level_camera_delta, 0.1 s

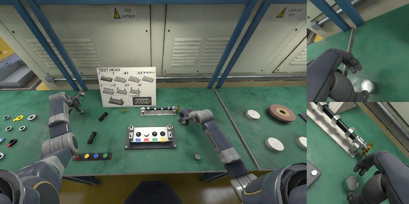R 208 669 412, 0 100 0, -19 0 98, 46, tips 15 16 124, 24 77 125, 6 77 126, -10 40 66, -21 40 59. L -546 653 512, 0 100 0, 52 0 -85, 46, tips 15 -16 124, 23 -77 125, 7 -77 125, -10 -40 66, -22 -39 59. Base. Camera 710, 0 75 66, 100 0 0

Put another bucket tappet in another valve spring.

R500510500500500500498t500502500i500498500m500498500r500500500l499500499 L500500500500500500501t500499500i500500500m500501500r500500500l500500500 B500500500
